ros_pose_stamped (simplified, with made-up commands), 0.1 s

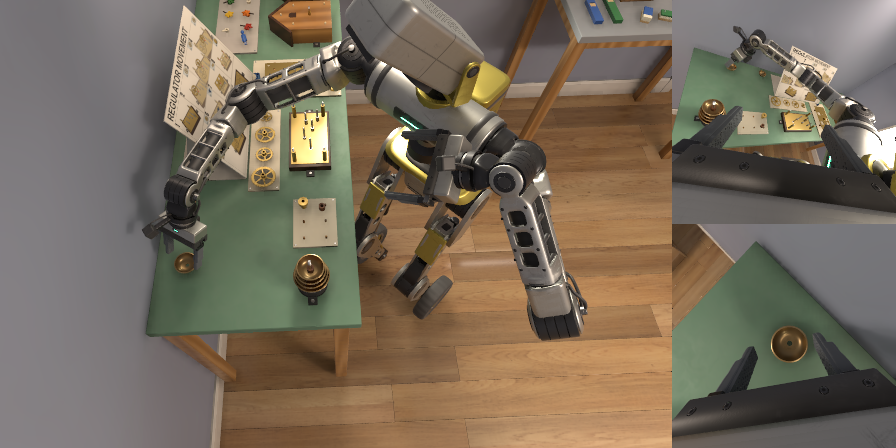R 628 -278 59, 40 11 -91, 25 -97 0, 78. L 249 68 406, 23 -85 -48, -84 -42 34, 110. Base. Camera 689 332 1118, -33 -33 -88, -70 72 -1
right_pose: {position: {x: 0.6279, y: -0.2776, z: 0.0592}, orientation: {x: -0.970, y: -0.125, z: -0.208, w: 0.028}}
right_gripper: {position: 0.0782}
left_pose: {position: {x: 0.2491, y: 0.0678, z: 0.4057}, orientation: {x: 0.771, y: -0.378, z: 0.339, w: 0.384}}
left_gripper: {position: 0.1100}
base: {forward: 0.0000, left: 0.0000, turn_left: 0.000}

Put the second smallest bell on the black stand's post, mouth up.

right_pose: {position: {x: 0.6318, y: -0.2832, z: 0.0569}, orientation: {x: -0.969, y: -0.122, z: -0.211, w: 0.027}}
left_pose: {position: {x: 0.2489, y: 0.0680, z: 0.4057}, orientation: {x: 0.771, y: -0.378, z: 0.339, w: 0.384}}
